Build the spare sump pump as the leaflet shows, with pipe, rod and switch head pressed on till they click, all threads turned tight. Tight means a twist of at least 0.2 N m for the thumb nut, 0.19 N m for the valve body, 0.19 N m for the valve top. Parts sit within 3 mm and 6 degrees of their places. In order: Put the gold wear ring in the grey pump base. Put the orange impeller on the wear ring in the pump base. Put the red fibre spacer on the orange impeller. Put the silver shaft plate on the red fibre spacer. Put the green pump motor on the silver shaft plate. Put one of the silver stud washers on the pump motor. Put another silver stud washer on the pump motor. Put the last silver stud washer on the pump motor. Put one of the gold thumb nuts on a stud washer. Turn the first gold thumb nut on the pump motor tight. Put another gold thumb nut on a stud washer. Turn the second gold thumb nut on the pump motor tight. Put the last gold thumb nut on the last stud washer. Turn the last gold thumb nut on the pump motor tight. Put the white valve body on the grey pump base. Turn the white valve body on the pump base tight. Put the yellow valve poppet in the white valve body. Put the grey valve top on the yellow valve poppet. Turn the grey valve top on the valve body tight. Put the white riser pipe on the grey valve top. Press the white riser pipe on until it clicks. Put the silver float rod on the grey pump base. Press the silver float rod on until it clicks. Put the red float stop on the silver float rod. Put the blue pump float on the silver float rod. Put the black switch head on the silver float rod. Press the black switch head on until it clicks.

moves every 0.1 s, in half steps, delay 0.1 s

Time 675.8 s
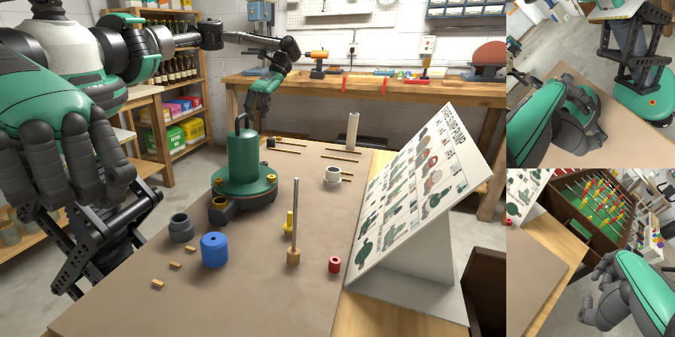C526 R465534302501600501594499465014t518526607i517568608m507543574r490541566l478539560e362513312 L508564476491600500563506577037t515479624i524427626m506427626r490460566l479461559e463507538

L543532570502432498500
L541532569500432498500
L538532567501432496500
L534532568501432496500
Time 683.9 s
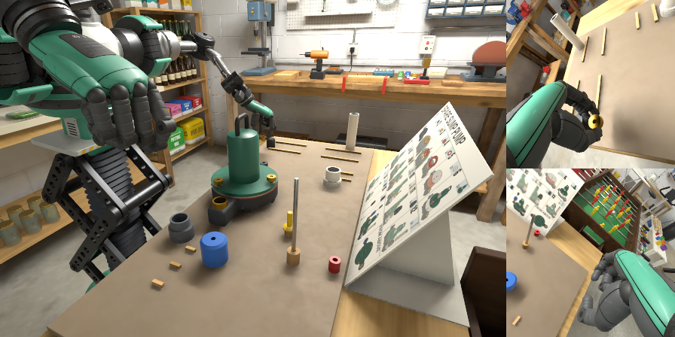C526 R466534328501600500594499465014t518526607i517568608m507543574r490541566l478539560e363513339 L512590504500600501400501491015t515471624i524439626m505442625r490457556l478458551e451516575

hold
Lt501482494m500506498
hold
hold
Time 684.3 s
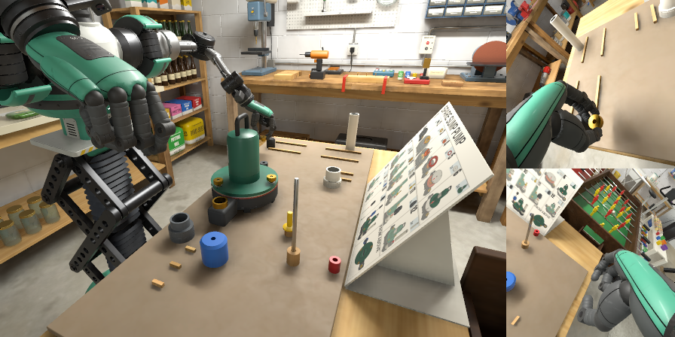C526 R467533329501600500594499465014t518526607i517568608m507543574r490541566l478539560e363513339 L512590504500600501400500491015t515470624i524439626m505441625r490457556l478458551e451515575

hold
L497488494
L496476486
L489468465500502500500
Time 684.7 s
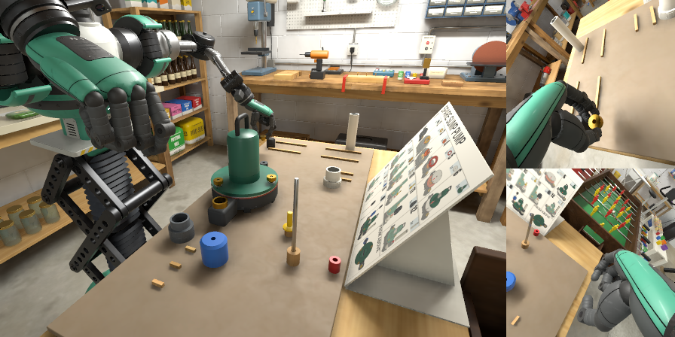C526 R466534328501600501594499465014t518526607i517568608m507543574r490541566l478539560e363513339 L511588503501600501400501491015t515470624i524439626m505441626r490457556l478458551e451515575

L479466442500504500500
L474468423500504500500
L471474413500504500500
L469480412500504500500t502481494i498513495m500507497e568476431
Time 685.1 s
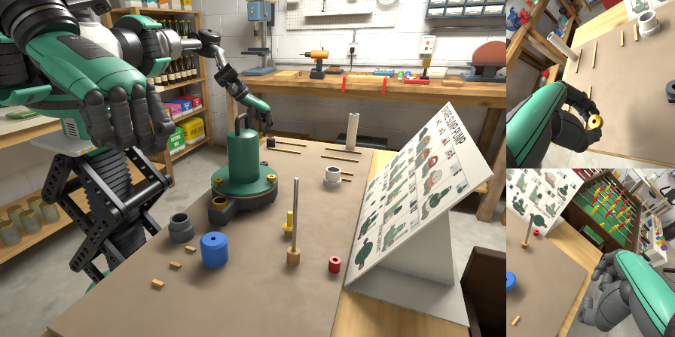C526 R466534328501600501594499465014t518526607i517568608m507543574r490541566l478539560e363513339 L507581487501600500400501494015t514470624i524439626m505441626r490457556l478458551e462512567

L468484410500504502500t502478493i498515494m500508496
L470484409500504502500t503476492i498516494m500510496
L468488410500504500500t503475491i497516494m500510495
L468492410500504500500e549486406
